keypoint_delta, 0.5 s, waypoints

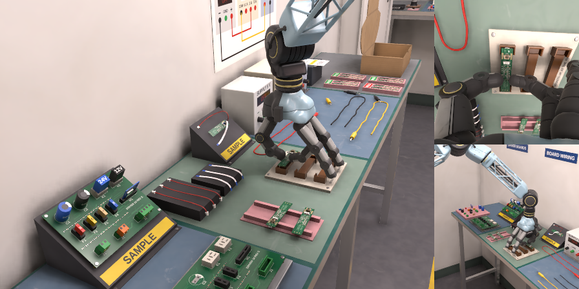R 143 479 883, 1 100 -1, 86 -1 -50, 8, tips 0 -18 158, 30 113 166, 0 14 160, -30 113 166. Camera 507, -2 44 90, 100 5 0

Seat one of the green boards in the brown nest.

R500507499503500497496500502t500501499i500500500m500498499r500500500
